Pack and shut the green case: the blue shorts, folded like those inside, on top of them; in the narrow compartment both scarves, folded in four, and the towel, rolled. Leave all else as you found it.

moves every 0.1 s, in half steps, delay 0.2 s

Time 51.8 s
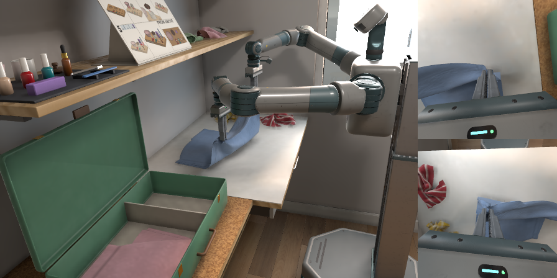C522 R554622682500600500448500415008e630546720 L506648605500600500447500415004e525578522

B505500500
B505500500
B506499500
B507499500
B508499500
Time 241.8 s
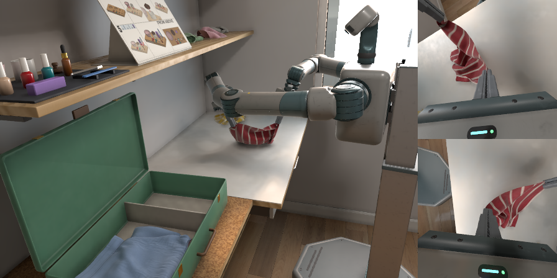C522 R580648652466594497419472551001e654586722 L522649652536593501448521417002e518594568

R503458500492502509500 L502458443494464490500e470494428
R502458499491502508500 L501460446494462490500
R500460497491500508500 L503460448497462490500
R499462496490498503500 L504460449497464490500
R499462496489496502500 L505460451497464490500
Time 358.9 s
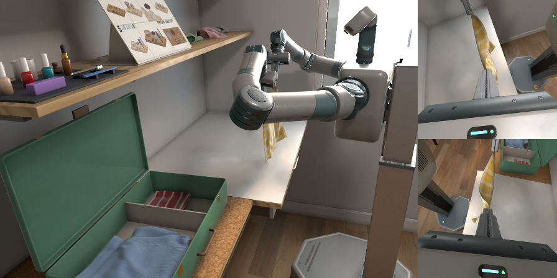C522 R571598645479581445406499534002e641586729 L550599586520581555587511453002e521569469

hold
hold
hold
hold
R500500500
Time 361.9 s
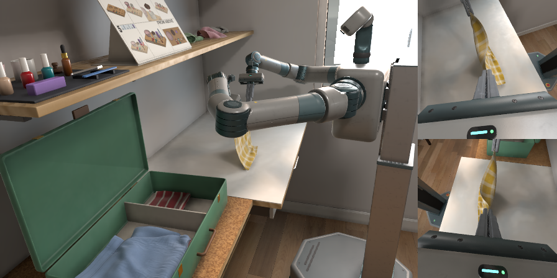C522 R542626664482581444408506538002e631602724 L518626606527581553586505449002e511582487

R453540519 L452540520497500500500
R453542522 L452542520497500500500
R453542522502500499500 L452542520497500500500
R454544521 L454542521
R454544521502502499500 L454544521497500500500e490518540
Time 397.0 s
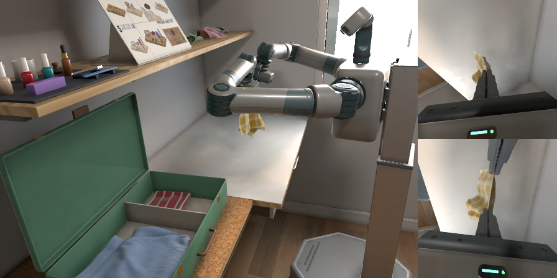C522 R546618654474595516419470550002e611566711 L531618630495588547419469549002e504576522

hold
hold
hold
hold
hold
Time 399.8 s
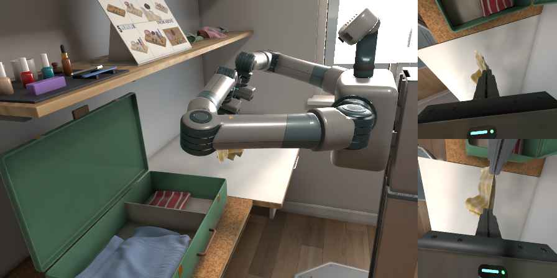C522 R511618577472595512413470539002e568566643 L499618551489588546413469538002e487576440

B493550515
L505498503 B495543512
B496534510
B497525507
B498515505
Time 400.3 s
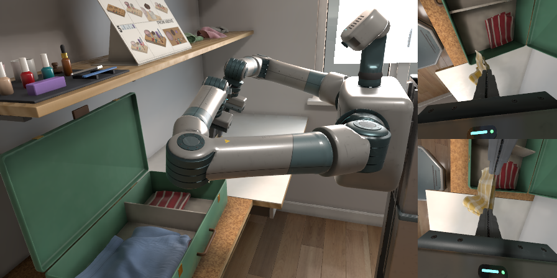C522 R498618541472595511411470534002e552566611 L488618515486588545411469533002e483576404

hold
hold
B500500500
hold
hold
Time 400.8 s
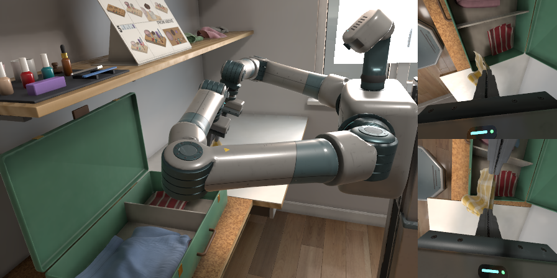C522 R496618532472595510410470533002e548566603 L486618506485588545410469532002e482576395

hold
hold
hold
hold
hold
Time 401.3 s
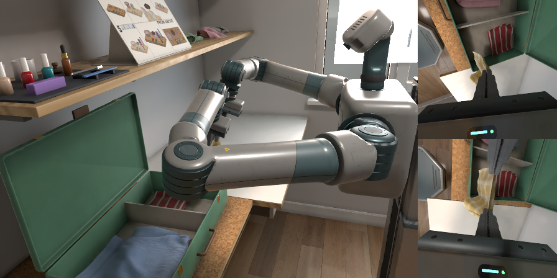C522 R496618532472595510410470532002e548566602 L486618506485588545410469531002e482576394

hold
hold
hold
hold
hold
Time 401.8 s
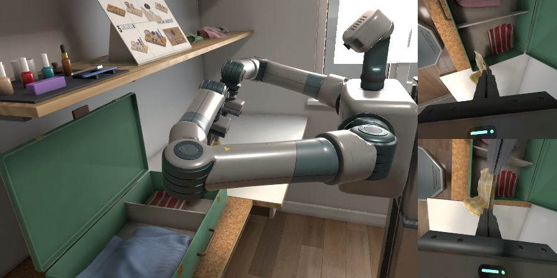C522 R496618532472595510410470533002e548566602 L486618506485588544410469532002e482576394

hold
hold
hold
hold
hold
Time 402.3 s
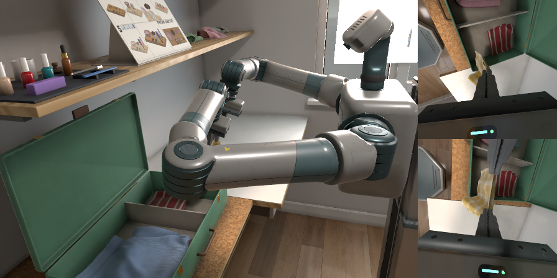C522 R496618532472595510410470533002e548566602 L486618506485588544410469532002e482576394

hold
hold
hold
hold
hold
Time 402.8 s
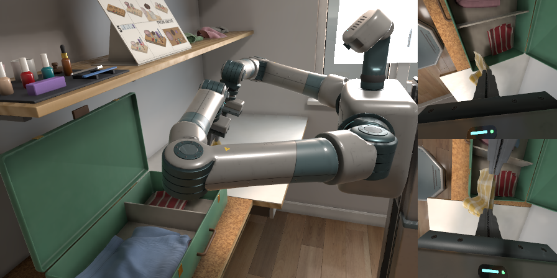C522 R496618532472595510410470533002e548566602 L486618506485588544410469532002e482576394

hold
hold
hold
hold
hold
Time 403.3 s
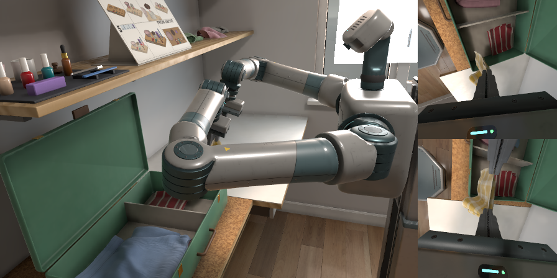C522 R496618532472595510410470533002e548566602 L486618506485588544410469532002e482576394

B500499500
B501493498
B502483495
B503472492
B504463490
B505455487
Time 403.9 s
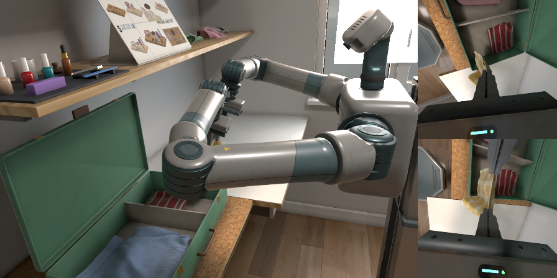C522 R497618535472595511411470533002e549566606 L487618508486588545410469532002e482576398

B505447485
B506441483
B506437482
B506434481
B506431480
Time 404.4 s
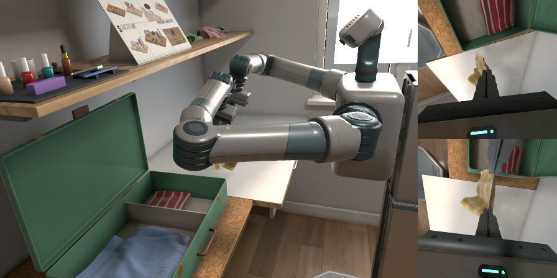C522 R507618566472595512412470537002e563566634 L496618540488588545412469536002e485576430

B507430480
B507431481
B507434481
B506438482
B505444484
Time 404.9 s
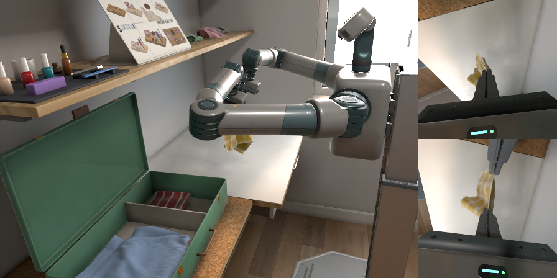C522 R524618610473595514415470544002e584566672 L511618585491588546415469543002e493576475

B505451486
B504458488
B503467490
B502476493
B502487496
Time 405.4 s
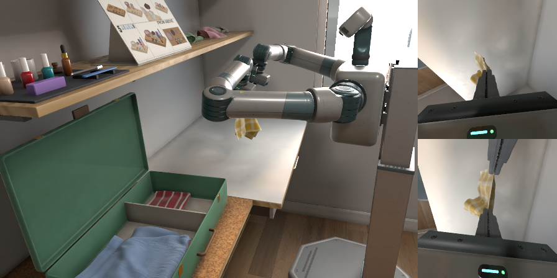C522 R540618643474595515418470548002e604566702 L526618619494588546418469547002e501576510

hold
hold
hold
hold
hold
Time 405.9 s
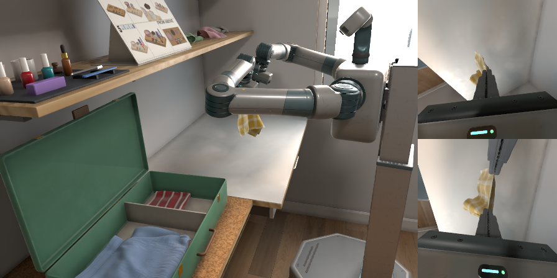C522 R543618650474595516419470550002e608566709 L529618627494588546418469549002e503576518

hold
hold
hold
R518498506 L520498504
R540498516499498498500 L541498515499498498500
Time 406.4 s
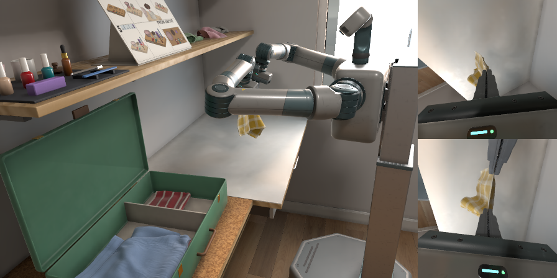C522 R544618651474595516419470550002e608566709 L529618627494588546418469549002e503576518

R569498531 L574498528
R592498543499496496500 L598498540497496497500
R610500551498494494500 L618500549498496494500
R619502556496494493500 L628502551496494493500
R619504556495494491500 L628502551496494493500
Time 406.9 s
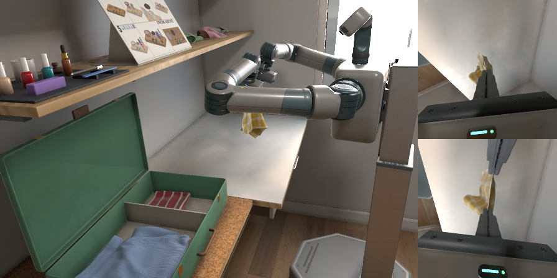C522 R551618654474595515418470549002e615567714 L537618630495589546417470548002e503574526

R614504553495494491500 L621504546496494493500
R603504546497494490500 L610504543496496493500
R590504541498494491500e597510533 L599506536498496491500e529486596
R578506536498494491500 L585506532498494491500
R569508531496494493500 L576506527498494491500
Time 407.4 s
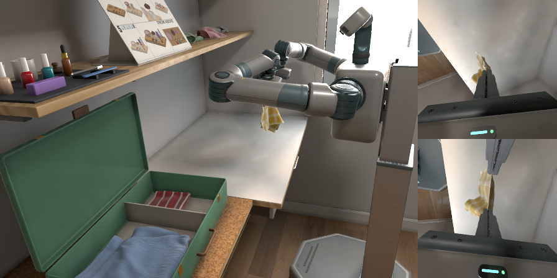C522 R574619665478597511414476546002e636570725 L561619640497590543414475545002e507570549

R559508526496494493500 L565508523496494493500
R549510521496492493500 L554510520496494493500
R539512514498492491500 L543512513496494493500
R529514509498492491500 L531512508496494493500
R520518504497494490500 L521516503498494491500
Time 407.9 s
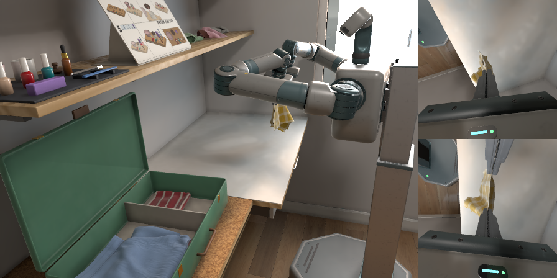C522 R587621672482598508411481542002e652572729 L576621647500591541411481542002e512568564

R508524501495496491500 L510524499498496491500
R496546495495498491500 L498548494497498490500
R484568490495498491500 L484570490497498490500
R471578485498498491500 L470578486495500491500
R460572481498500491500e449536493 L460574481496500493500
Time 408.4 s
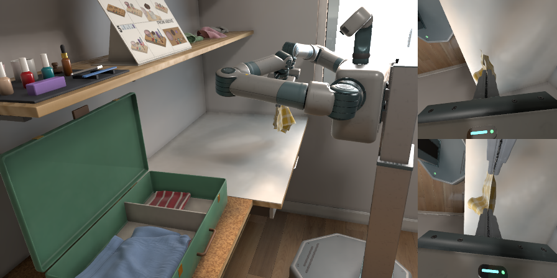C522 R590625674488599505409487539002e655575730 L580625648503592539409487539002e513572568

R448560476498500494500 L448562476496500493500
R438552474498500494500 L438552471498500494500
R430548470498500494500 L429548469498500494500
R426544469 L426544469498500494500
R425544467499500496500 L425544467
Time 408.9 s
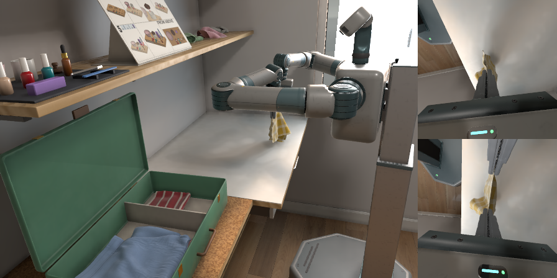C522 R582639670494600502408494539002e645582729 L572639645509593537408493539002e508584559

R427544467 L427544467499498496500
R430546468499500498500 L430546468499498496500
R432546466499500498500 L430546468
R432546466499500498500 L430546468497500497500
R432544466499500498500 L432546466
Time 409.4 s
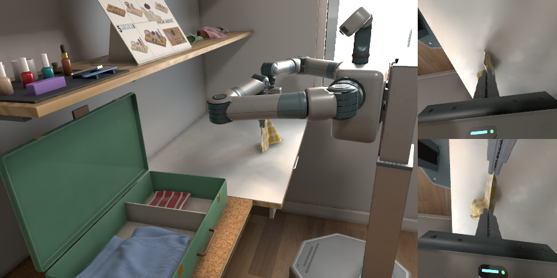C522 R568648665498600501408497539002e629588723 L557648639512593536408497539002e504592543

R432546466497500497500 L432546466497500497500
R432546466 L432546466
R433546468499500496500 L432546466499500496500
R433546468499500496500 L432546466499500496500e500520445
R433546468499500496500 L432546466498500494500
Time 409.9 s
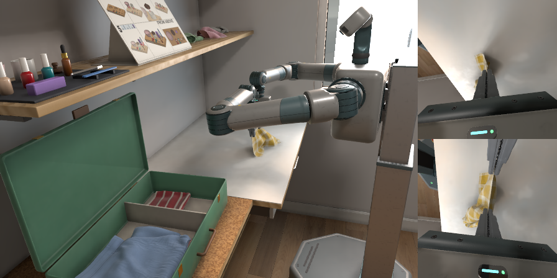C522 R554658658500600500408500539002e616594716 L543658633514593534408500539002e503599531

R433546468499500496500 L433546468498500494500
R433546468497500497500 L432546466498500494500
R433544465496500495500 L433546465498500494500
R432542464496500495500 L433542465498498494500
R433540462498500494500 L433540462496500495500
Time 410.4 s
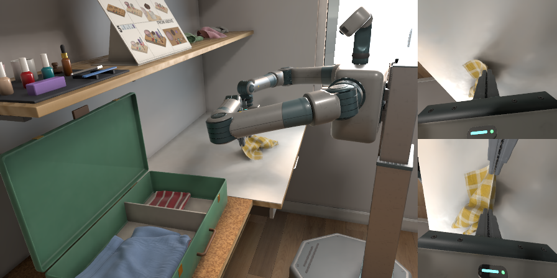C522 R540668652504600499408504539002e604599706 L530667626518593533408504539002e504603520

R434538459498500494500 L434538459495500494500
R435534458496500493500 L435536458496500493500
R441530459496500493500 L441530459496500493500
R448526461498500494500 L448526461496500493500
R459520467499500496500 L459520467
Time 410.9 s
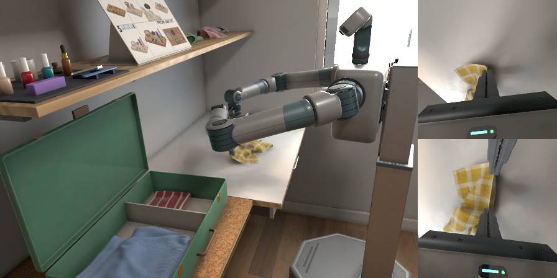C522 R527676644509600496408510539002e592604694 L516676619522592531408509539002e505607513

R469514476 L469514476497500497500
R483508486499500498500 L483508486
hold
hold
L502498499
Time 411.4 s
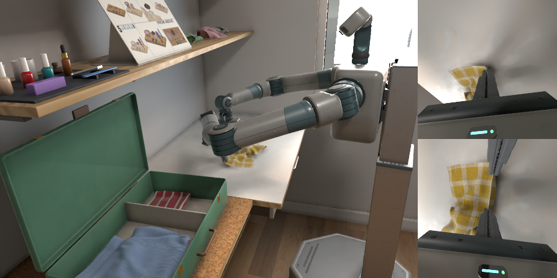C522 R518680638513599495409514539002e584606683 L507680613526592529409513539002e505608510

hold
hold
R503488500501500502522
R503476503500500503527
R506458510501500504500
R514444520502500506505
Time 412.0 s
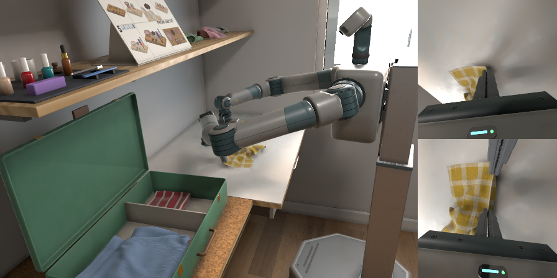C522 R518680638513599495409514538019e584606682 L507680612526592529409513539002e506609509

R525438532504500507500
R532436544504500507500
R539446551502500509500
R543454556
R547462557502500506500
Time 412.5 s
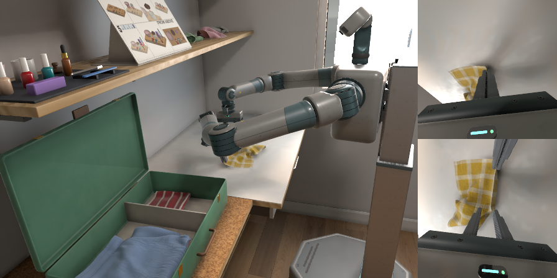C522 R521669643508600497408509539034e587601689 L507680612526592529409513539002e506609509

R549468561
R553472565502500506500
R557474570
R562478576502500506500
R565480579
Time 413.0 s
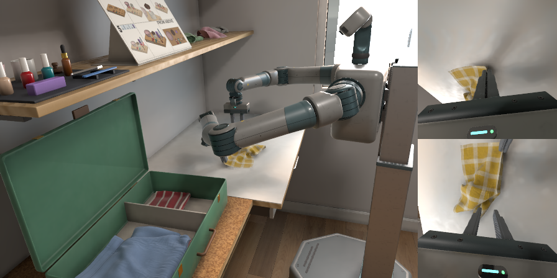C522 R530663655504600498408504539034e597596701 L507680612526592529409513539002e506609509

R565486576503500503500
R560488570503500503503
R549494558
R539496546501500502500e546494529
R525498529e528494518
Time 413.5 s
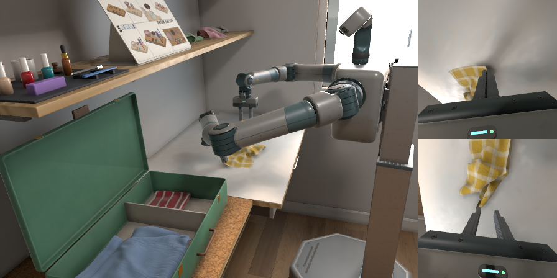C522 R541660670501600499408501539037e612595713 L507680612526592529409513539002e506609509

Le498494504
L502498499502500499500
hold
hold
hold
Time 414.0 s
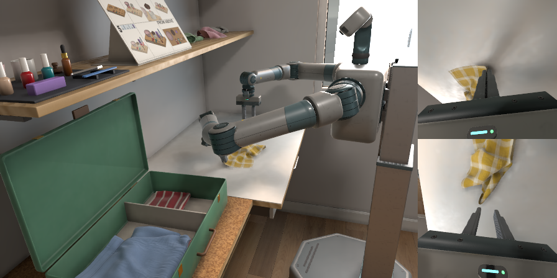C522 R545660674500600500408500539037e618593718 L507680612526592529409513539002e505608509

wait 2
L502488499498502501520
L502476496495504504524
L508454491494508508500
L514438485491510511504
L520438483490516513500
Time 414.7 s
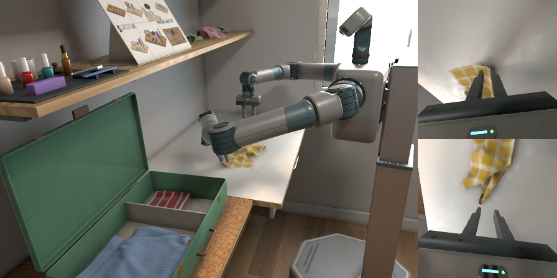C522 R545660674500600500408500539037e618593717 L507679612526592529409513539026e505607509

L525450484489520515500
L530470485490524513500
L531486490492528512500
L532494491495530510500
L532498491496530511500
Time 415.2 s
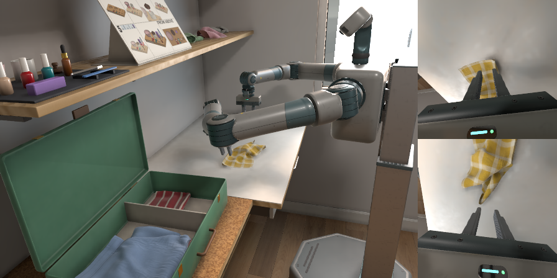C522 R545659674500600500408500539037e618593717 L510669609520596521413508548030e504600511

L533498493498530510500
L533498493496530511500
L533498493495532510500
L532500494495532510500
L533500493497532508500e497490518
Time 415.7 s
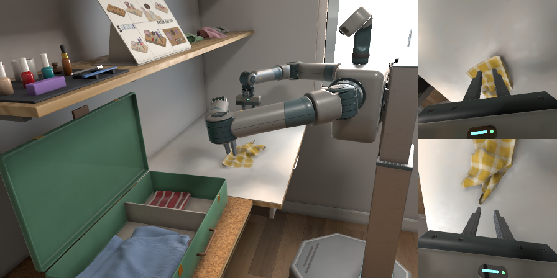C522 R545660674500600500408500539037e618593717 L516669608517598514424504565030e503599513

L533500493497530508500
L534498494498530510500
L534500494496530511500
L536500493496530511500
L537500494495530510500
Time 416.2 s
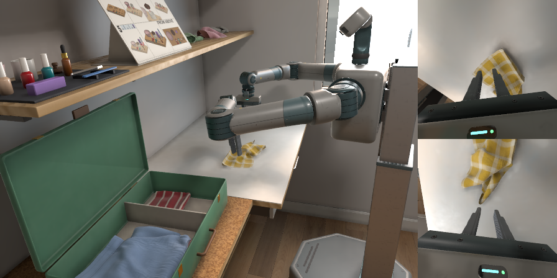C522 R545660674500600500408500539037e618593717 L522669607513599508439502579030e503597517

L537500494495530510500
L537500497497530508500
L537502497498532510500
L539502496498530510503
L536502496498528510500
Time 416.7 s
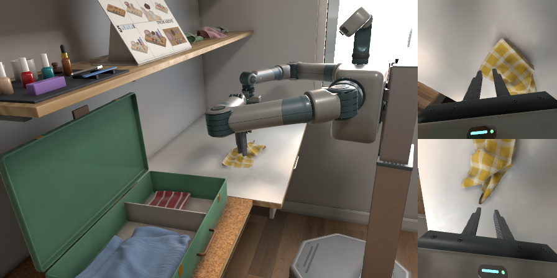C522 R545660674500600500408500539037e618593717 L529670606507600503457500590030e503596522

L533500495497526508500
L527500498497520505500
L521500497497516505500
hold
hold
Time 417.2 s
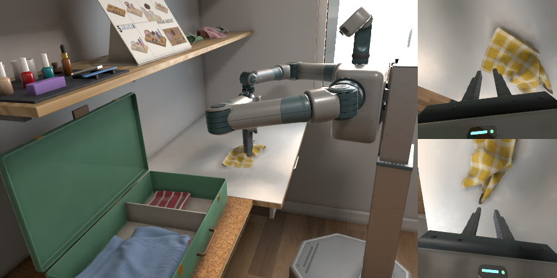C522 R545660674500600500408500539037e618593717 L536670605502600501475500597033e503595527

L504498499500502500500
hold
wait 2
L502504499
L502512499500498500500
L502524499
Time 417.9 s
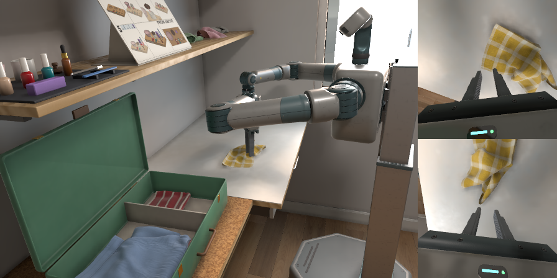C522 R545660674500600500408500539037e618593717 L537670605500600500479500598033e503595528

L500532497500496500500
L499542498501496502500
L500548497501494502500
L500548497
L500544497500496500500
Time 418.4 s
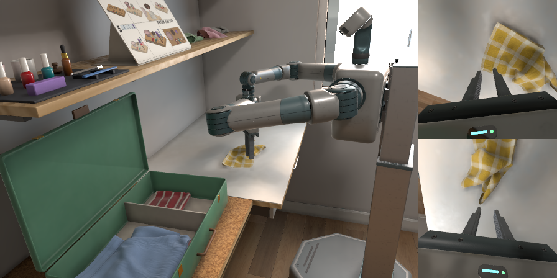C522 R545660674500600500408500539037e618593717 L537675605500600500477500597033e503598528

L499536498500496500500
L500526497
L502516499
hold
hold
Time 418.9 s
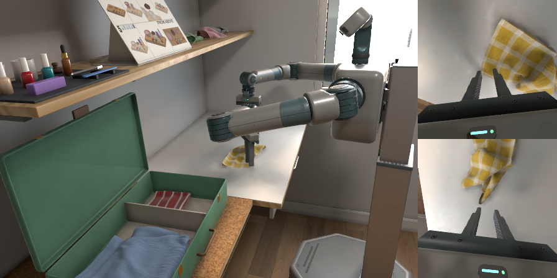C522 R545660674500600500408500539037e618593717 L537683605500600500474500597033e504604528

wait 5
L500498497
hold
hold
L502498499
hold
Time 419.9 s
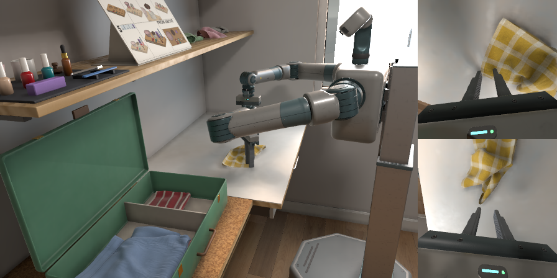C522 R545660674500600500408500539037e618593717 L537685605500600500474500596033e504605528

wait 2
L502502499
L502504499
L502506499
L502506499
L502506499500500500497
L502506499500500500496
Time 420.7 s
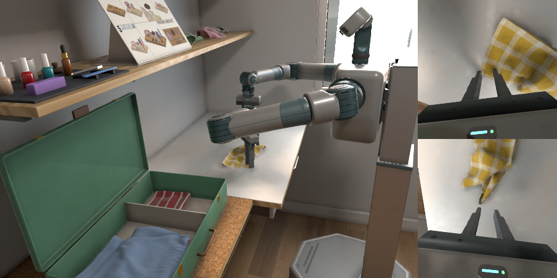C522 R545660674500600500408500539037e618593717 L537685605500600500474500596033e504605527

hold
L502506499500500500503
R502498499 L502504499
hold
hold
hold
